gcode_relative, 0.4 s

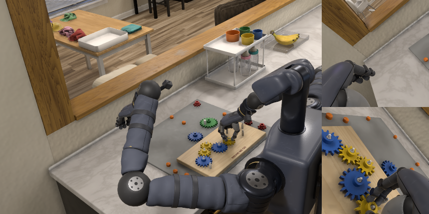R 405 -261 60, 2 1 -100, 95 31 2, 12, tips 15 32 124, 24 57 126, 7 60 125, -10 42 56, -22 42 51. L 540 159 320, 0 0 -100, -99 13 0, 96, tips 15 12 123, 21 -106 124, 4 -106 125, -13 -107 122, -28 -104 102. Base. Camera -274 998 1109, 55 -66 -52, -80 -59 -10

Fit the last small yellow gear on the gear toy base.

T1 G91 G1 X0.0 Y0.0 Z-4.8 A0.0 B0.0 C0.0 S0.0
